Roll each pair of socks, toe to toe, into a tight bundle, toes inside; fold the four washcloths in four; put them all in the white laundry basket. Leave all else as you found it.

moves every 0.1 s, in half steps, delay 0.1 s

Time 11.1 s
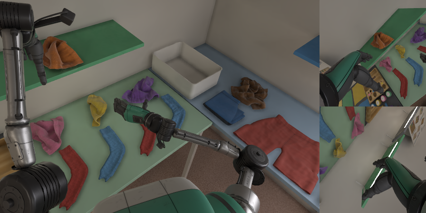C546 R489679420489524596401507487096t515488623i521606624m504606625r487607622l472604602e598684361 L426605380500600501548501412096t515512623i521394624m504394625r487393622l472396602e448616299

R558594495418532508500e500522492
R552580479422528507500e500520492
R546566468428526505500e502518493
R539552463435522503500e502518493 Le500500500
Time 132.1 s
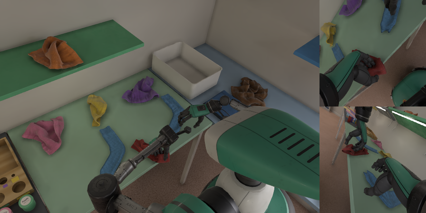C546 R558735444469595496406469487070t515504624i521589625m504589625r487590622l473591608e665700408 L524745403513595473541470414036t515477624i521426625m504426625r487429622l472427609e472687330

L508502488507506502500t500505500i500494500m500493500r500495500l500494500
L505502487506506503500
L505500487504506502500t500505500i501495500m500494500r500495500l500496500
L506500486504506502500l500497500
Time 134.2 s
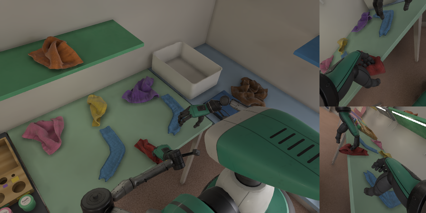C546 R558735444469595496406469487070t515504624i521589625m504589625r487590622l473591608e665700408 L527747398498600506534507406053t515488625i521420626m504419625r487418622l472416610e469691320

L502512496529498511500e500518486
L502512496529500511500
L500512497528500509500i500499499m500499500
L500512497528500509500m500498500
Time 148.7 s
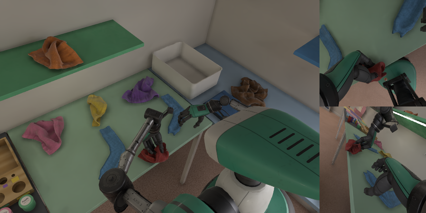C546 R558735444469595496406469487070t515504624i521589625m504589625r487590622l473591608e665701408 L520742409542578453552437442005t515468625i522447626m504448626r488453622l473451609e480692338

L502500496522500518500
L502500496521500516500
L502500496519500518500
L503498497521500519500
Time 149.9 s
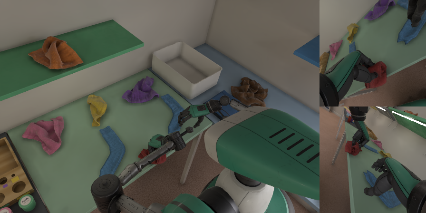C546 R558735444469595496406469487070t515504624i521589625m504589625r487590622l473591608e665701408 L520744408500600500567499426005t515467625i522447626m504447627r488453622l473451609e475691331

L501500499515500513500t501484495i498508497m500504497r499498500l499498501
L499500501508500506500t500490497i499502498m500500498r499494500l499494501
L497500503t500497499i499493500m500495499r500489500l499490501
L497500503503498503500t500496499i500498499m501497499r500493500l500495500
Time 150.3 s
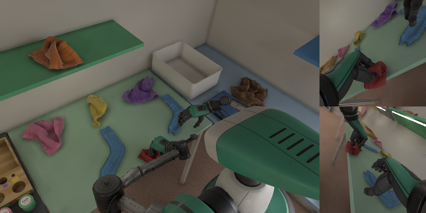C546 R558735444469595496406469487070t515504624i521589625m504589625r487590622l473591608e665701408 L520744409490599511566515426006t515467625i521445627m504446626r487451622l472449610e475692331

L497498503t500500499i499496499m501495499r500492500l500495499
L497498503503500503500t500499499i500499498r500496500l501495499
L497498503t500503500i500495498m500494499r500494500l500493500
L499498501504500502500t500502500i500497499r500497500
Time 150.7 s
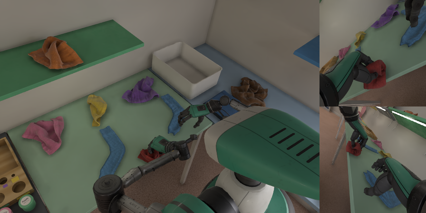C546 R558735444469595496406469487070t515504624i521589625m504589625r487590622l473591608e665701408 L519744410488598513566518427012t515466624i521439625m504439625r487440622l472441609e475692331

L497498503504500502500t500506500i500494499m500496500r500495500l500494500
L497500503503500503500t500505500i500497501l500495500
L497500503503500503500i500497501m500498500r500496500l500495500
L499498501503500503500t500504500i500497501m500497500r500496500l500496500
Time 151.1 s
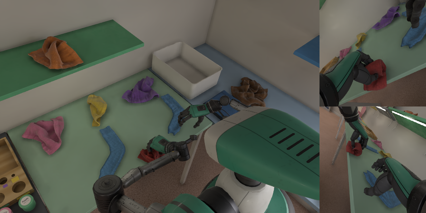C546 R558735444469595496406469487070t515504624i521589625m504589625r487590622l473591608e665701408 L519744410486598515566521428022t515472624i521434624m504434625r487435622l472433609e475692331

L499498501503500503500r500496500l500497500e500492503
L497498503503500503500m500497500l500497500
L497498503503500503500t500503500i500498500m500497500r500497500l500497500
L499500501503500503500i500498500r500497500l500497500
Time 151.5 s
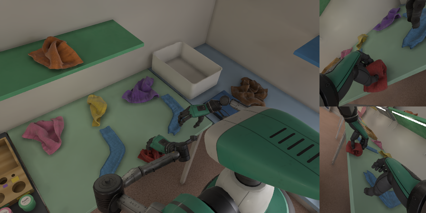C546 R558735444469595496406469487070t515504624i521589625m504589625r487590622l473591608e665700408 L518743411484597517565524428029t515475624i521431625m504431625r487431622l472429609e475691332

L497498503t500504500i500496500m500496500r500496500l500496500
L497498503504500502500m500498500
L497498503t500504500i500496500m500496500r500496500l501496500
L499500501504500504500
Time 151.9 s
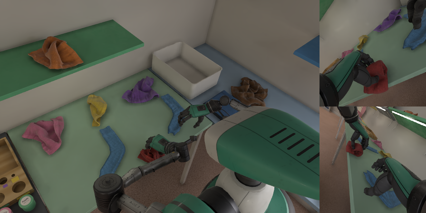C546 R558735444469595496406469487070t515504624i521589625m504589625r487590622l473591608e665700408 L517743412483597520565526429036t515479624i521427625m504427625r487427622l472425609e475691332

L501498499510500510500
L504496496516500515500t500502500i500499500m500499500l500499500
L506494495521500516500t500501500
L504494493522500518500t500501500i500499500m500499500
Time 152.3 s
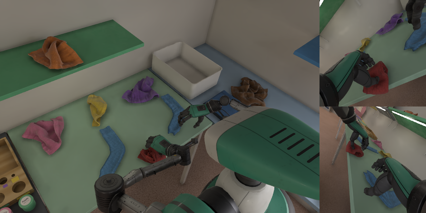C546 R558735444469595496406469487070t515504624i521589625m504589625r487590622l473591608e665700408 L517743412476594526563535431041t515481624i521425625m504425625r487424622l473422609e476692332

L503496494522500521500e509502513
L504496496521500519500
L504496496522500518500
L503498494521500516500
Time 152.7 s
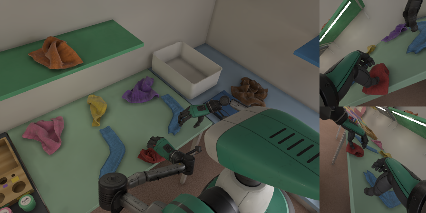C546 R558735444469595496406469487070t515504624i521589625m504589625r487590622l473591608e665701408 L518741411464584540556554438043t515482624i521424625m504424625r487424622l473422609e478693335

L503498497512500510500
L501498499504500504500
hold
hold
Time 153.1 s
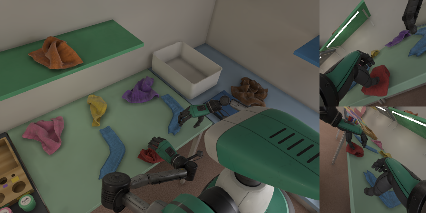C546 R558735444469595496406469487070t515504624i521589625m504589625r487590622l473591608e665700408 L518741411457576548551565443043t515482624i521424625m504424625r487424622l473422609e480694336

R499496499500502500500 L497488500500502500500
R496494496500504500500 L497474500499504499500
R493492493500504500500 L496470498497504500500e486478497
R490492493500506497500 L493476498499506501500t500499500i500502500m500502500r500501500l500501500e483476494
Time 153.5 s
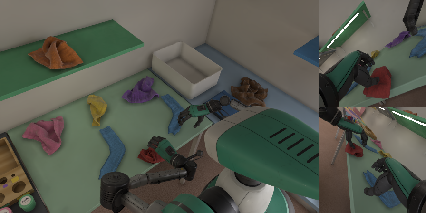C546 R557735444469595496406469488070t515504624i521589625m504589625r487590622l473591608e666700408 L518738411458577549551564442043t515482624i521424625m504424625r487424622l473422609e479693335

R486492491500512494500 L487482498500516500500t501495500m500501500r500505500l500505500e471470478
R481492488500516492500t500501500r500499500 L485486498499526499500t500498500m500502500r500503500l500501500e459462462
R477492484499518490500 L480490496499532499500t500498500m500501500l500502500e455458452
R472490482499520487500 L479492498499534499500t500494499i500504500m500502500r500502500l500502500
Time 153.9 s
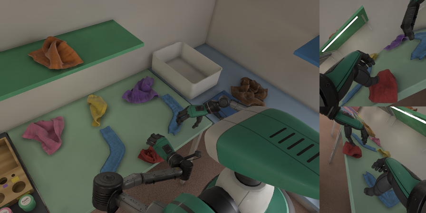C546 R555733442472596498404472496070t515504624i521589625m504589625r487590622l473591608e666697410 L516734411464577552544564436039t515479624i521426625m504425625r487427622l473425609e473686331

R472490482499520487500 L479494498499534499500t500497500m500504500l500503500
R474490484498520489500i500499500m500499500 L479494498499532499500t500497500i500502500m500501500r500504500l500504500
R474490484498520489500 L479494498499532499500t500501500i500501500m500501500l500502500
R472490482500518489500 L479492498499532499500t500497500i500505500m500504500r500504500l500504500e477460443
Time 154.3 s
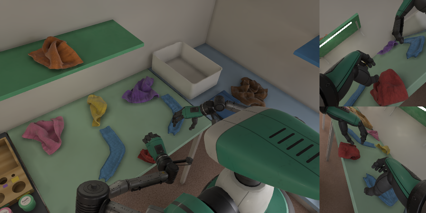C546 R549732438481598501402481510070t515504624i521589625m504589625r487589622l473591608e662696414 L512733410478578559527563427032t515476624i521429625m504428625r487430622l473427609e465678319

R471492481500518489500 L479494498499534499500e481462444
R471494481499520490500t500501500r500499500l500499500 L482498498499534499500m500505500l500503500e485472446
R467496479496522487500 L483502499499534499500t500499500i500501500m499500500e489486450
R464496479493522487500 L483504499501534499500t500495499i500503499m500501500r500501500l500502500e492492456
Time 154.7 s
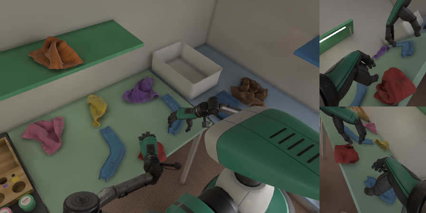C546 R543730434489599502404489524069t515504624i521588625m504589625r487589622l473591609e654702417 L508732410493579561508562422025t515473624i521434625m504432625r487433622l472431609e461671307

R461500476493522487500 L485510498501534499500t500501500i499500500m500499500e494504459
R460502475493522487500t500501500i500499500m500499500l500499501 L487510498499536499500t500497500i500502500m500502500r500502500
R460502475493522487500 L492508500500536497500t500501501i500500501l500501500
R463502475493522487500l499500500 L494508500501534499500t500499500m500501500r500502500l500502500
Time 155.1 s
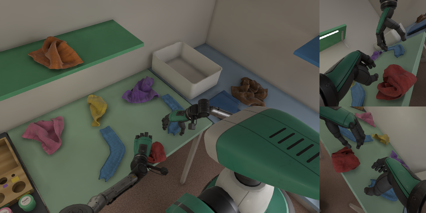C546 R536730429499600498409500541068t515505624i521588625m504588625r487589622l473590609e639710419 L506733410509579561488562422023t515472624i521435625m504433625r487434622l472433609e459671298

R471502481496518490500 L508506503501528499500t500494499i500503499m500502500e514588459
R479500487499512493500l500501500 L506502503501520499500t500499500i500502500m500500501l500501500
R486500491497508494500 L486506497500512500500t500495499i500504499m500501500e534602452
R486500491496506496500 L480508496499508501500t500502501i500500501m500502500e534580466
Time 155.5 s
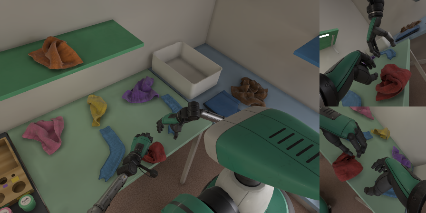C546 R529731425506600495415508552067t515506624i521588625m504588625r487589622l472590609e626713420 L506735410522579558473562426017t515468624i521437625m504435625r487436622l472435609e462687289

R486502491499508496500 L489506497500510500500t500498500i500501500e532564481
R481502488497510494500 L492504500501516499500t500502501i500499500r500501500e529556493
R472502482495516491500 L489506500501524499500m500502500
R471502481495516488500 L490506501503524500500t500501500
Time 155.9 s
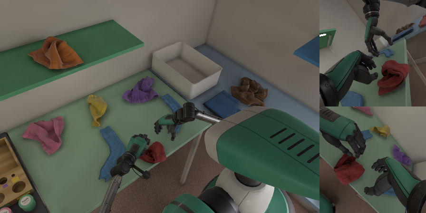C546 R526731423509599492419512557067t515506624i521588625m504588625r487589622l473590609e619714420 L503737409526579555466561428015t515468624i521438625m504436625r487437622l472435609e469702284

R482498489497510494500 L496502501503514500500m500501500
hold
L503498500
hold
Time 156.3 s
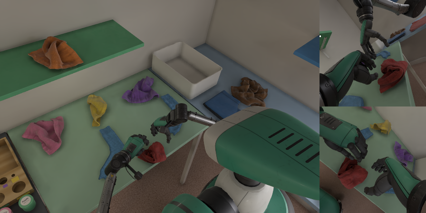C546 R522731420513598488425518563067t515506624i521588625m504588625r487589622l473590609e611715419 L502738409532579552458562433016t515469624i521438625m504438625r487437622l472435609e471706286

R500500500
R499502499 Lt500499500i500501500m500501500r500501500l500502500
R492508494499502499500 L500504500494500503500t500497500
R485514490497504497500 L500510500491500505500t500499500m500502500r500502500l500502500
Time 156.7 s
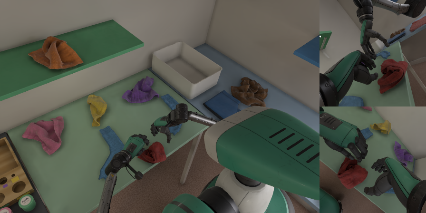C546 R522731420513598488425518563067t515506624i521588625m504588625r487589622l473590609e612715419 L502738409532579552458562433016t515469624i521438625m504438625r487437622l472435609e471706286

R479516487499506496500 L499514499490500507500t500499500m500501500l500502500
R478516488499506496500 L497516497490500507500t500495498i500503499m500502499r500503500l500503500
R481516488497506497500 L499512499490500507500t500498500i500503500m500502500
R485520490497506497500 L500512500490500507500t500497500i500501500m500501500
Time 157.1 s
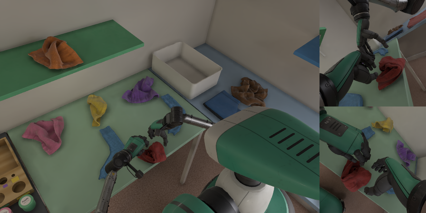C546 R518734417516598486427521566067t515506624i521588625m504588625r487589622l473590609e607716418 L502741408529584546456555429012t515466624i521439625m504440625r487440622l472438609e469703288

R489522491499506499500 L500512500493500504500t499503501
R492522494 L499510499t500501500r500501500l500501500
R496522496499502499500 L499508499t500496499i500503500m500502500
R497522497 L499508499t500497500m500503500r500502500l500501500
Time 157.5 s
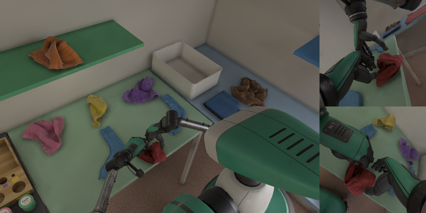C546 R516739415516597485430523568067t515506624i521588625m504588625r487589622l473590609e604717416 L501744408527587542454550426010t515466624i521440625m504441625r487441622l472440609e468702289

R499524499 L499508499t500498500i500501500m500501500r500504500l500503500
R500524500 L500506500t500502501i500500501m500501500r500501500l500501500
R500524500499502499500 L501506499t500501500i500500501r500503500l501503500
R499522499 L500508497t500495498i500503499m500502499r500503500l501504500
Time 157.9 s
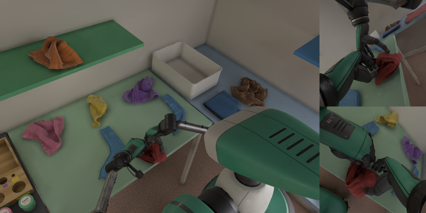C546 R515744415517597484431524568067t515506624i521588625m504588625r487589622l473590609e605719414 L501746408527587542454550426005t515463624i521442625m504443625r487445622l472442609e469703289

R499514499 L499506499t499500500i500502499m500501500r500500499l500501500
Lt500496499i500504499m500501500r500503499l500503500
Lt501492498i500505499m500502500r500502500
Lt502488496i500506498m500503499
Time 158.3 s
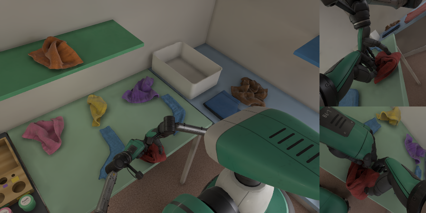C546 R515747415518597483432524569067t515506624i521588625m504588625r487589622l473590609e605719414 L501747408527587542454550426002t515462623i521445625m504444625r487446621l472444609e469703289

Lt500504501i500499500m500500501r500498500l500498500
Rt500502500i500498500r500497500l500497500 Lt500505502i500497501m500498501r500495500l500495500
Rt500507500i500496500m500499500
Rt500503500i500497500m500498500r500499500l500499500 Lm500499500
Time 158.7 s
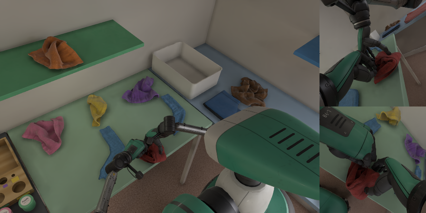C546 R515747415518597483432524569066t515506624i521587625m504588625r487588622l473589609e605719414 L501747408527587542454550426000t515460623i521446625m504445626r487446621l472444609e469703289

Rt500504500i500498500r500496500l500497500
Rt500507500i500495500m500497500r500493500l500494500
Rt499501500i500498500m500496500r500497500l500498500
Rt500504500i500497500m500498500r500496500l500497500
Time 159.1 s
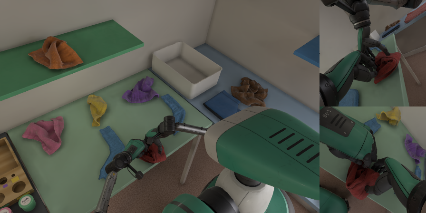C546 R515747415518597483432524569057t516512624i521583625m504586625r487583622l473584609e605719414 L501747408527587542454550426003t515462624i521444626m504444626r487443622l472441609e469703289

Rt500497500i500501500m500498500r500502500l500502500
Rt500501500i500498500m500496500r500499500l500499500
Rt500504500i500497500m500499500r500496500l500496500
Rt500501500i500498500m500499500r500499500l500499500
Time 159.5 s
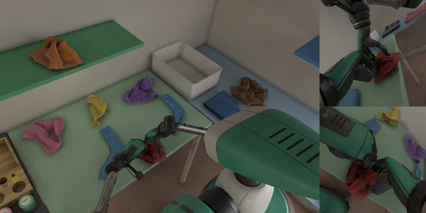C546 R515747415518597483432524569052t515513624i521581625m504581625r487581622l473583609e605719414 L501747408527587542454550426003t515462624i521444626m504444626r487443622l472441609e469703289

Rm500499500
Rt500499500m500499500r500498500l500498500
Rt500506500i500497500r500495500l500495500
Rt500512499i500494500m500498500
Rt501515498i500492499m500496499
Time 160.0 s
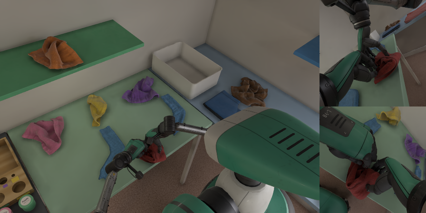C546 R515747415518597483432524569047t515517624i521578625m504580625r487576622l473578609e605719414 L501747408527587542454550426003t515462624i521444626m504444626r487443622l472441609e469703289

Rt501513498i500493499m500495499r500497500l500497500
Rt501509498i500494499m500495499r500496500l500496500
Rt500506499i500495500m500495500r500495500l500495500
Rt500505499i500495500m500496500r500495500l500495500
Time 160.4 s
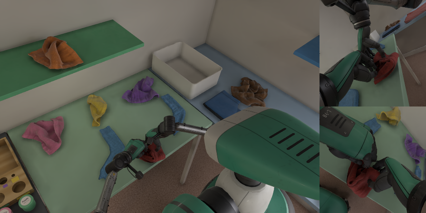C546 R515747415518597483432524569025t516532622i521569624m504575624r487572622l472574609e605719414 L501747408527587542454550426003t515462624i521444626m504444626r487443622l472441609e469703289

Rm500496500
Rt500505499i500496499m500496500r500496500l500496500
Ri500496499m500496500r500497500l500497500
Rt500504499r500497500l500497500
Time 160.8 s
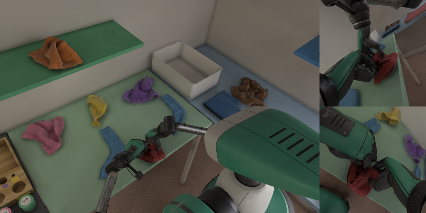C546 R515747415518597483432524569016t516536621i521565624m504570624r487567622l472569609e605719414 L501747408527587542454550426003t515462624i521444626m504444626r487443622l472441609e469703289

Rt500504500i500497500m500498500r500497500l500497500
Ri500497500m500498500
Rt500504499i500496500m500498500r500498500l500498500
Rt500505499i500495500m500497500r500498500l500498500
Ri500495499m500497500r500498500l500498500
Rr500497500l500498500
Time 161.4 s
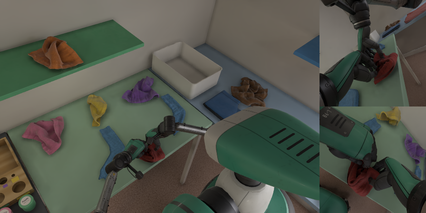C546 R515747415518597483432524569010t516538622i521562625m504566624r487563622l472565609e605719414 L501747408527587542454550426003t515462624i521444626m504444626r487443622l472441609e469703289

Rt500503499i500497499m500498500r500497500l500497500
Rt500501500i500498500m500499500
Rt500499500i500499500
R500498500t500497501i499500500
R500492500r500499500 L500500500
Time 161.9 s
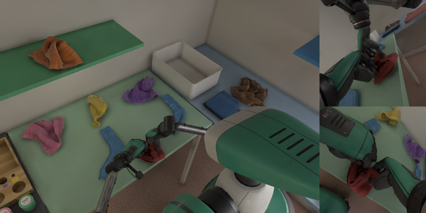C546 R515747415518597483432524569011t516537623i521561625m504564625r487560622l472561609e605719414 L501747408527587542454550426003t515462624i521444626m504444626r487443622l472441609e469703289

R500486500t500498501m500500501l500499500 L500502500
R501484499i501500500 L500504500
R501488499t500499500m500501500
R500494500
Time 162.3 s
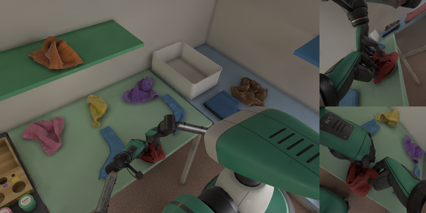C546 R515745415518597483432524569015t515533624i520562625m504564625r487559622l472561609e605719414 L501747408527587542454550426003t515462624i521444626m504444626r487443622l472441609e469703289

hold
hold
hold
L501502499
hold
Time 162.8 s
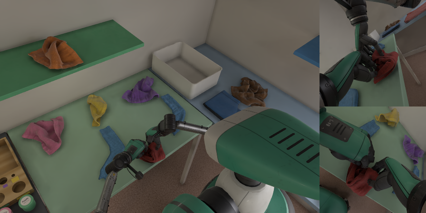C546 R515744415518597483432524569016t515532624i521562625m504565625r487559622l472560609e604719414 L501747408527587542454550426003t515462624i521444626m504444626r487443622l472441609e469704289

L500502500
L500502500
L500504500
hold
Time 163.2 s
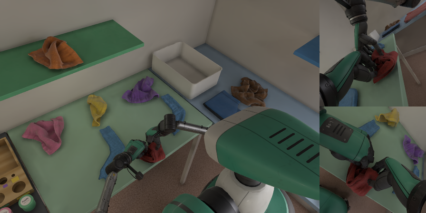C546 R515744415518597483432524569016t515532624i521562625m504565625r487559622l472560609e604719414 L501748408527587542454550426003t515462624i521444626m504444626r487443622l472441609e470704289

L497502506500502500500
L495502510
L492502512500504500500
L491502511
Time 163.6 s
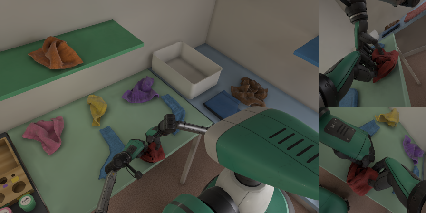C546 R515744415518597483432524569016t515532624i521562625m504565625r487559622l472560609e604719414 L500749409527587542453550427002t515461624i521444626m504444626r487443622l472441609e470705291

L491502511500504500500t499501501
L492502512500504500500t499502501
L491502514500504500500
L491502514
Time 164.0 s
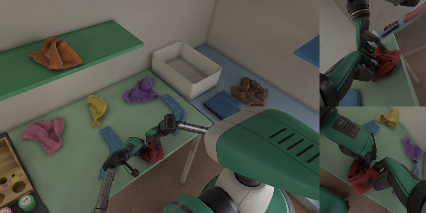C546 R515744415518597483432524569016t515532624i521562625m504565625r487559622l472560609e604719414 L499749411529587541451550428001t516460624i521444626m504444626r487443622l472441609e471706294

L491504511500504500500t499504501
L492504512
L492502512499504501500
L492504512499504501500t498505501
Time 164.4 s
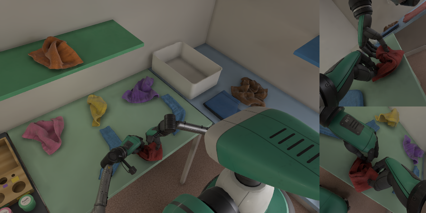C546 R515744415518597483432524569016t515532624i521562625m504565625r487559622l472560609e604719414 L497749414530587540449550430001t516460624i521444626m504444626r487443622l472441609e471706297

L492504512500504500500t498506501
L490504512501504501500
L491504514t498507501
L491504514500504500500
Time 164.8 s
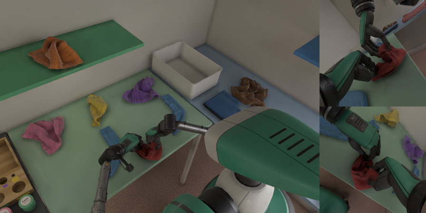C546 R515744415517597483432524569016t515532624i521562625m504565625r487559622l472560609e604719414 L495749417530587539447550431001t516460624i521444626m504444626r487443622l472441609e472707301

L491504511t498507501
L492504512500504500500
L492504512
L492504512500504500500t498507502
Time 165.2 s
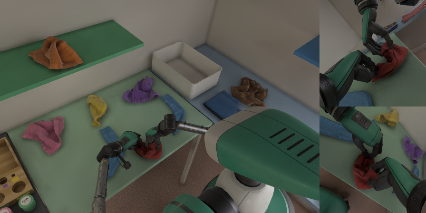C546 R515744415517597483432524569016t515532624i521562625m504565625r487559622l472560609e604719414 L493749419532587539445550433002t515462624i521444626m504444626r487443622l472441609e473707305

L494504508
hold
Lt498506502
hold
R500500500501500501500
